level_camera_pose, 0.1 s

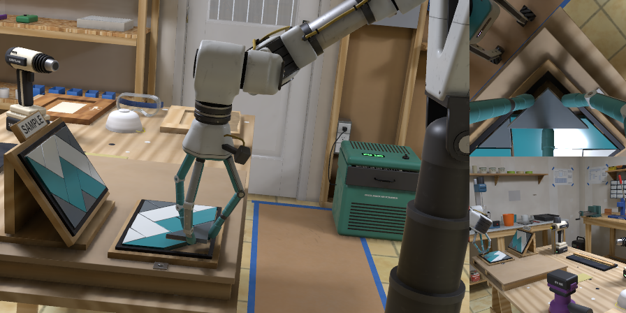R -25 441 1041, -5 100 6, -98 -3 -22, 38, tips 0 -24 199, 21 13 199, -23 14 199. Base. Camera 534, 2 28 96, 100 -9 0
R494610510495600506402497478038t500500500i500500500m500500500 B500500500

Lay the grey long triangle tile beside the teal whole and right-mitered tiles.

R494610510496600505402497478023t500507499i490495497m511494497
